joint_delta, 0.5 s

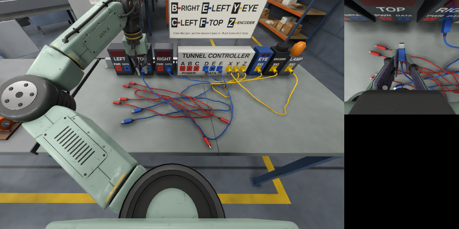R joints -61 105 73 88 -102 -100 -30, 763 140 98, 13 -1 -99, 0 -100 1, 16. Torso joints 565. Base. Head 0 52. Camera 232 0 428, 62 0 -78, 0 -100 0

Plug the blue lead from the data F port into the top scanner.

R546475543456539537514484 B500500500
